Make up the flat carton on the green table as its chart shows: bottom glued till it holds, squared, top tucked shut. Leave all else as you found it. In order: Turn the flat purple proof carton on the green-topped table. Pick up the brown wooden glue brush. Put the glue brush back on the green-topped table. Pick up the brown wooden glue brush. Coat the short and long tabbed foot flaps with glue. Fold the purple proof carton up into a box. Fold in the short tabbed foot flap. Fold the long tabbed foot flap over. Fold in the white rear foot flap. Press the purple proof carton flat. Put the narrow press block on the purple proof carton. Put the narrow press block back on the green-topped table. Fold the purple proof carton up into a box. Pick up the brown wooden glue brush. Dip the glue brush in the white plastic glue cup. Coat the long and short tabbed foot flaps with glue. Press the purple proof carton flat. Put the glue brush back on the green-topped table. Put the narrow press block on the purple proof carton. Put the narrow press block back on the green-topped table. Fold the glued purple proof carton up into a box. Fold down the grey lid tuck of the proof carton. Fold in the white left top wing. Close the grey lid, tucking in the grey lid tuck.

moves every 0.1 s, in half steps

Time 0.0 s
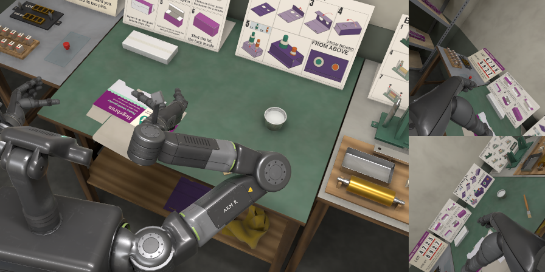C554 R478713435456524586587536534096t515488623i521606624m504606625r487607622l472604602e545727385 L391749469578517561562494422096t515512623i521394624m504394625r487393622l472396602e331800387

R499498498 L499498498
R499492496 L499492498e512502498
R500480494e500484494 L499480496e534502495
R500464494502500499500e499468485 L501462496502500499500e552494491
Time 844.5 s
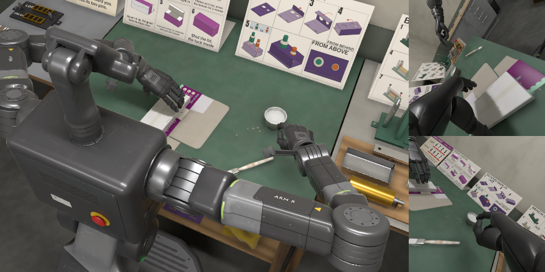C554 R565758424490597524508477597000t532578595i529610621m505540564r490538559l478537554e572679322 L475776483514597522415500552096t515512623i522395624m504394626r487393622l472396602e373718481

hold
hold
hold
hold
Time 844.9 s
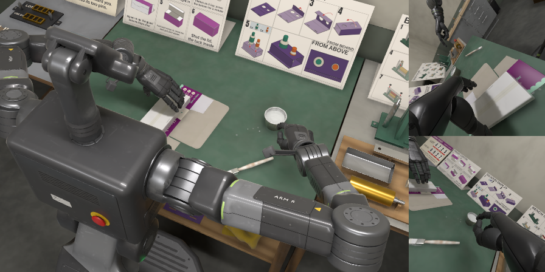C554 R565758424490597524508477597000t532578595i529610621m505540564r490538559l478537554e572679322 L475776483514597522415500552096t515512623i522395624m504394626r487393622l472396602e373718481

hold
hold
hold
hold
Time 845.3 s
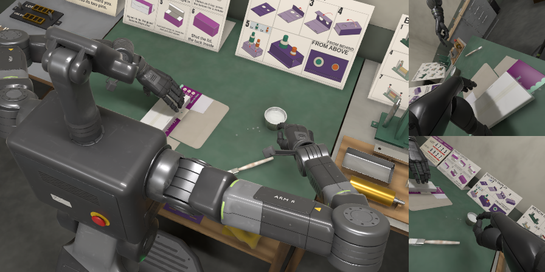C554 R565758424490597524508477597000t532578595i529610621m505540564r490538559l478537554e572679322 L475776483514597522415500552096t515512623i522395624m504394626r487393622l472396602e373718481

hold
hold
hold
hold
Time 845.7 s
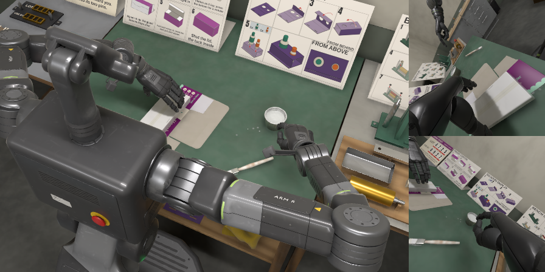C554 R565758424490597524508477597000t532578595i529610621m505540564r490538559l478537554e572679322 L475776483514597522415500552096t515512623i522395624m504394626r487393622l472396602e373718481

hold
hold
hold
hold
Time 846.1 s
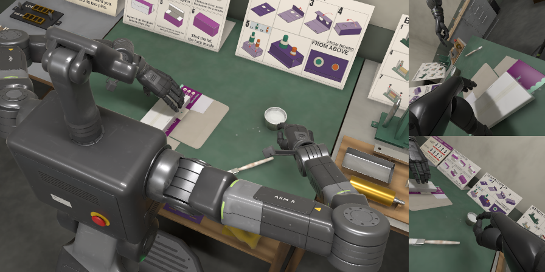C554 R565758424490597524508477597000t532578595i529610621m505540564r490538559l478537554e572679322 L475776483514597522415500552096t515512623i522395624m504394626r487393622l472396602e373718481

hold
hold
hold
hold
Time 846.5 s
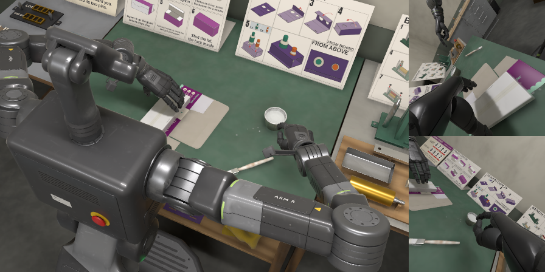C554 R565758424490597524508477597000t532578595i529610621m505540564r490538559l478537554e572679322 L475776483514597522415500552096t515512623i522395624m504394626r487393622l472396602e373718481

hold
hold
hold
hold
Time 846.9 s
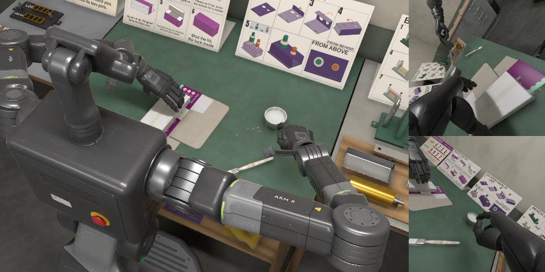C554 R565758424490597524508477597000t532578595i529610621m505540564r490538559l478537554e572679322 L475776483514597522415500552096t515512623i522395624m504394626r487393622l472396602e373718481

hold
hold
hold
hold
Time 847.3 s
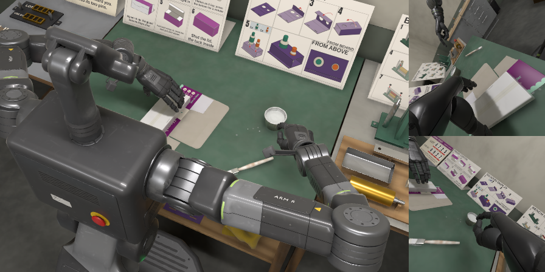C554 R565758424490597524508477597000t532578595i529610621m505540564r490538559l478537554e572679322 L475776483514597522415500552096t515512623i522395624m504394626r487393622l472396602e373718481

hold
hold
hold
hold
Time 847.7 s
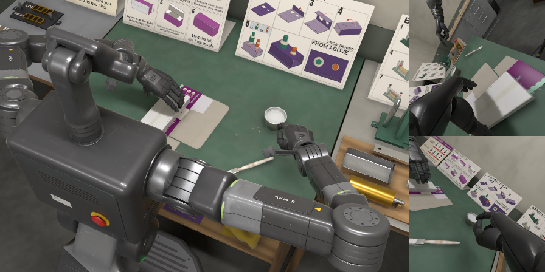C554 R565758424490597524508477597000t532578595i529610621m505540564r490538559l478537554e572679322 L475776483514597522415500552096t515512623i522395624m504394626r487393622l472396602e373718481

hold
hold
hold
hold
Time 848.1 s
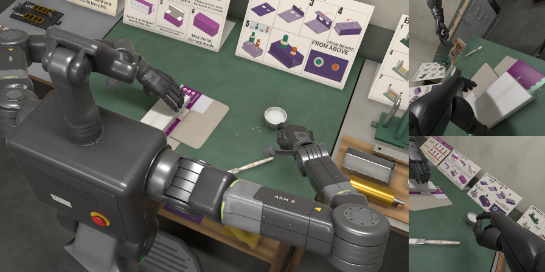C554 R565758424490597524508477597000t532578595i529610621m505540564r490538559l478537554e572679322 L475776483514597522415500552096t515512623i522395624m504394626r487393622l472396602e373718481

hold
hold
hold
hold
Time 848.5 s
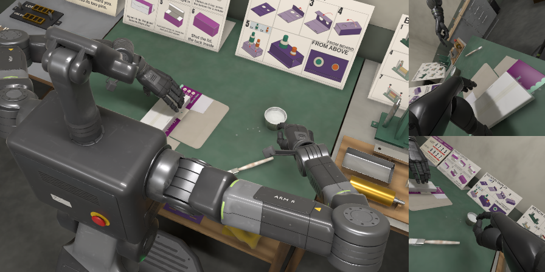C554 R565758424490597524508477597000t532578595i529610621m505540564r490538559l478537554e572679322 L475776483514597522415500552096t515512623i522395624m504394626r487393622l472396602e373718481

hold
hold
hold
hold
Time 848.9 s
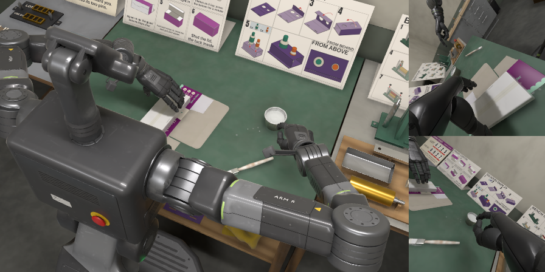C554 R565758424490597524508477597000t532578595i529610621m505540564r490538559l478537554e572679322 L475776483514597522415500552096t515512623i522395624m504394626r487393622l472396602e373718481

hold
hold
hold
hold
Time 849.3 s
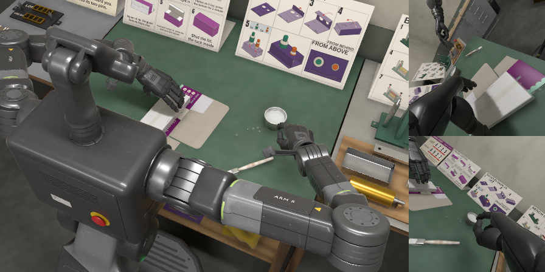C554 R565758424490597524508477597000t532578595i529610621m505540564r490538559l478537554e572679322 L475776483514597522415500552096t515512623i522395624m504394626r487393622l472396602e373718481

hold
hold
hold
hold
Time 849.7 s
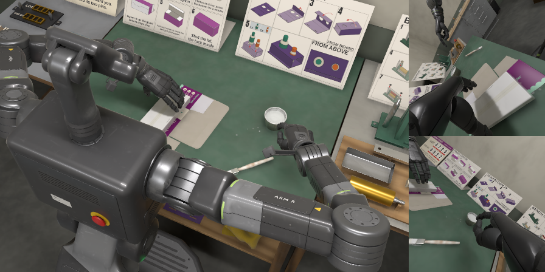C554 R565758424490597524508477597000t532578595i529610621m505540564r490538559l478537554e572679322 L475776483514597522415500552096t515512623i522395624m504394626r487393622l472396602e373718481

hold
hold
hold
hold
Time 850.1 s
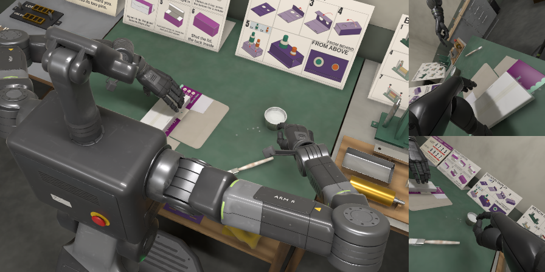C554 R565758424490597524508477597000t532578595i529610621m505540564r490538559l478537554e572679322 L475776483514597522415500552096t515512623i522395624m504394626r487393622l472396602e373718481

hold
hold
hold
hold
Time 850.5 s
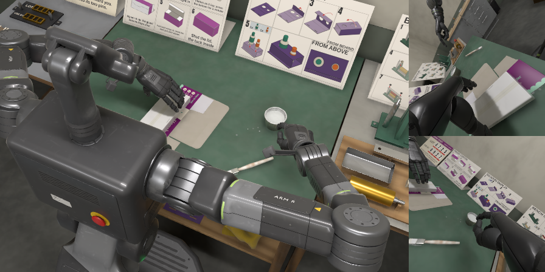C554 R565758424490597524508477597000t532578595i529610621m505540564r490538559l478537554e572679322 L475776483514597522415500552096t515512623i522395624m504394626r487393622l472396602e373718481

hold
hold
hold
hold
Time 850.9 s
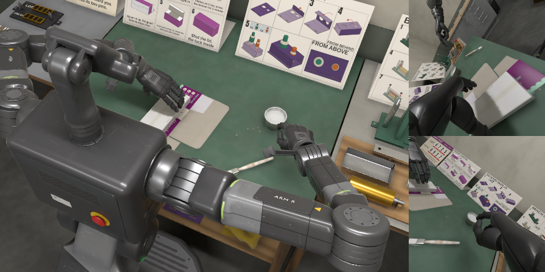C554 R565758424490597524508477597000t532578595i529610621m505540564r490538559l478537554e572679322 L475776483514597522415500552096t515512623i522395624m504394626r487393622l472396602e373718481

hold
hold
hold
hold
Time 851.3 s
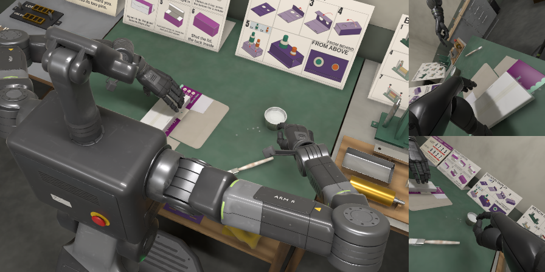C554 R565758424490597524508477597000t532578595i529610621m505540564r490538559l478537554e572679322 L475776483514597522415500552096t515512623i522395624m504394626r487393622l472396602e373718481

hold
hold
hold
hold
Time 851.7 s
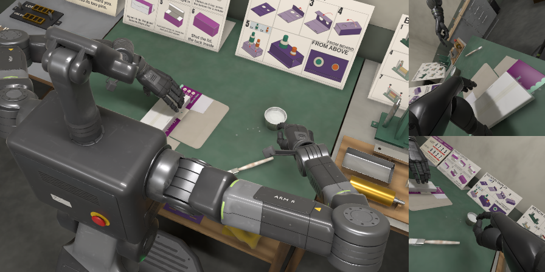C554 R565758424490597524508477597000t532578595i529610621m505540564r490538559l478537554e572679322 L475776483514597522415500552096t515512623i522395624m504394626r487393622l472396602e373718481

hold
hold
hold
hold
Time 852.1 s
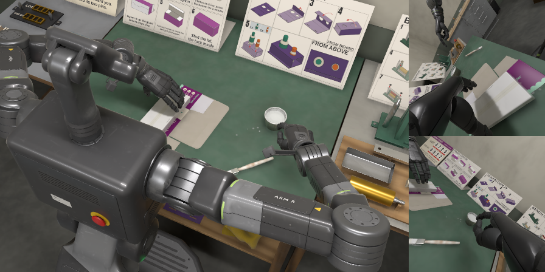C554 R565758424490597524508477597000t532578595i529610621m505540564r490538559l478537554e572679322 L475776483514597522415500552096t515512623i522395624m504394626r487393622l472396602e373718481

hold
hold
hold
hold
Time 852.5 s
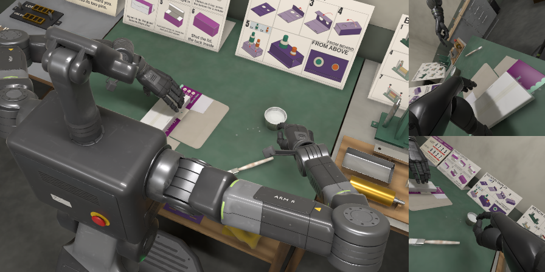C554 R565758424490597524508477597000t532578595i529610621m505540564r490538559l478537554e572679322 L475776483514597522415500552096t515512623i522395624m504394626r487393622l472396602e373718481

hold
hold
hold
hold
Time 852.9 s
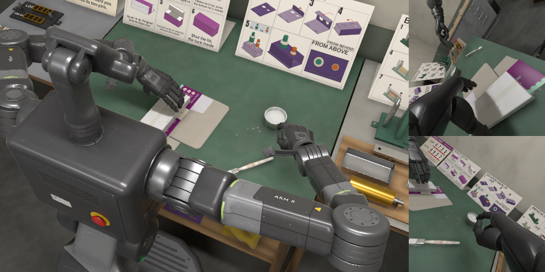C554 R565758424490597524508477597000t532578595i529610621m505540564r490538559l478537554e572679322 L475776483514597522415500552096t515512623i522395624m504394626r487393622l472396602e373718481

hold
hold
hold
hold
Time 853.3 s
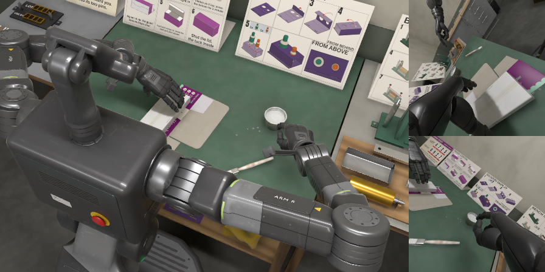C554 R565758424490597524508477597000t532578595i529610621m505540564r490538559l478537554e572679322 L475776483514597522415500552096t515512623i522395624m504394626r487393622l472396602e373718481

hold
hold
hold
hold
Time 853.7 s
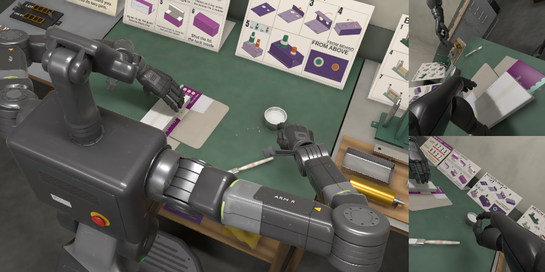C554 R565758424490597524508477597000t532578595i529610621m505540564r490538559l478537554e572679322 L475776483514597522415500552096t515512623i522395624m504394626r487393622l472396602e373718481

hold
hold
hold
hold
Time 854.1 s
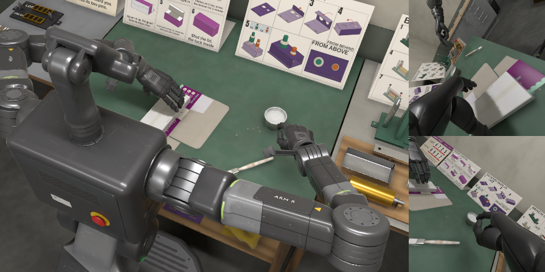C554 R565758424490597524508477597000t532578595i529610621m505540564r490538559l478537554e572679322 L475776483514597522415500552096t515512623i522395624m504394626r487393622l472396602e373718481

hold
hold
hold
hold
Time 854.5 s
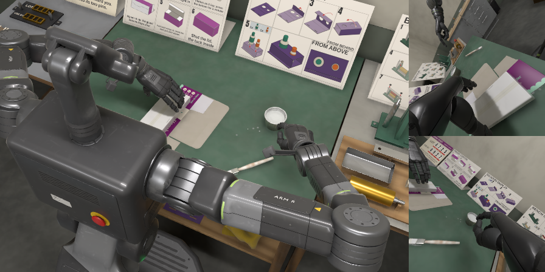C554 R565758424490597524508477597000t532578595i529610621m505540564r490538559l478537554e572679322 L475776483514597522415500552096t515512623i522395624m504394626r487393622l472396602e373718481

hold
hold
hold
hold
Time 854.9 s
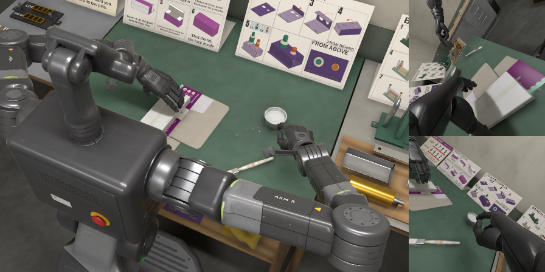C554 R565758424490597524508477597000t532578595i529610621m505540564r490538559l478537554e572679322 L475776483514597522415500552096t515512623i522395624m504394626r487393622l472396602e373718481

hold
hold
hold
hold
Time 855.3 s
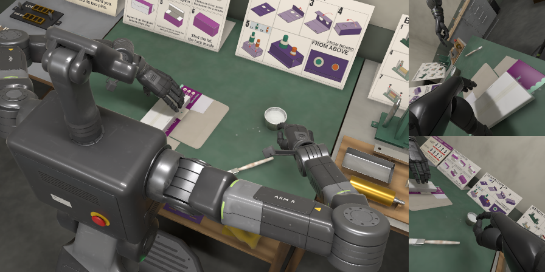C554 R565758424490597524508477597000t532578595i529610621m505540564r490538559l478537554e572679322 L475776483514597522415500552096t515512623i522395624m504394626r487393622l472396602e373718481

hold
hold
hold
hold
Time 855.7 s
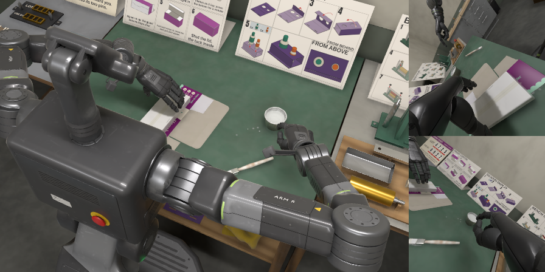C554 R565758424490597524508477597000t532578595i529610621m505540564r490538559l478537554e572679322 L475776483514597522415500552096t515512623i522395624m504394626r487393622l472396602e373718481

hold
hold
hold
hold
